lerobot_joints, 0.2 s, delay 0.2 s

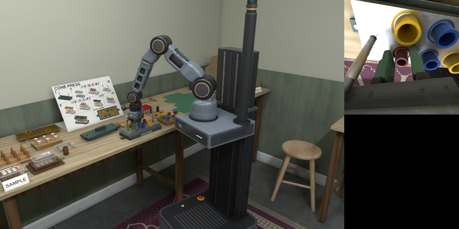R joints 51 42 114 0 24 8, 315 -314 62, 0 0 -100, -86 -52 0, 30. Torso joints 547. Base. Camera 973 1133 733, -50 -79 -35, -85 53 -1
{"j1.pos": 50.9, "j2.pos": 42.1, "j3.pos": 114.3, "j4.pos": 0.2, "j5.pos": 23.6, "j6.pos": 7.8, "grip.pos": 32, "t1.pos": 547.4, "forward.pos": 0.0, "left.pos": 0.0, "turn_left.pos": 0.0}

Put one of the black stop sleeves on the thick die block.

{"j1.pos": 51.6, "j2.pos": 37.1, "j3.pos": 114.8, "j4.pos": -0.5, "j5.pos": 28.8, "j6.pos": 6.8, "grip.pos": 32, "t1.pos": 547.4, "forward.pos": 0.0, "left.pos": 0.0, "turn_left.pos": 0.0}
